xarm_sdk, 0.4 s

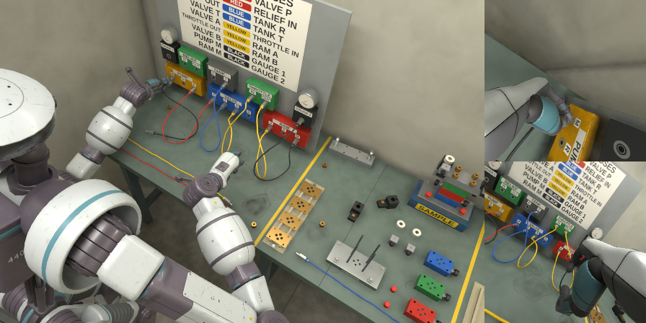R 572 -202 947, 43 0 -90, 90 -1 43, 19, tips 24 31 133, 25 86 136, 9 54 93. L 836 335 908, 97 -20 -12, -2 -57 82, 0, tips 21 -59 150, 33 -64 155, 6 -53 147. Base. Camera -68 -651 2067, 50 32 -80, 56 -83 2
right.set_servo_cartesian([571.6, -201.6, 946.9, 154.4, -0.4, 89.7])
right.set_gripper_position(136)
right.move_thumb(23.8, 30.5, 133.4)
right.move_index(25.4, 85.7, 135.6)
right.move_middle(8.6, 54.1, 92.6)
left.set_servo_cartesian([836.5, 335.2, 907.6, 98.4, -33.8, 73.4])
left.set_gripper_position(0)
left.move_thumb(21.1, -58.9, 149.5)
left.move_index(33.2, -63.7, 154.5)
left.move_middle(6.3, -53.1, 147.5)
base.move(0.0, 0.0, 0.0)

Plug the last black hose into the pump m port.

right.set_servo_cartesian([571.8, -201.7, 946.8, 154.4, -0.5, 89.7])
right.set_gripper_position(137)
right.move_thumb(23.8, 30.2, 132.9)
right.move_index(24.9, 85.2, 135.5)
right.move_middle(8.6, 54.2, 92.8)
left.set_servo_cartesian([834.2, 336.3, 901.0, 99.9, -33.6, 72.6])
left.move_thumb(22.5, -49.4, 150.4)
left.move_index(34.0, -73.6, 154.9)
left.move_middle(7.6, -69.6, 152.9)
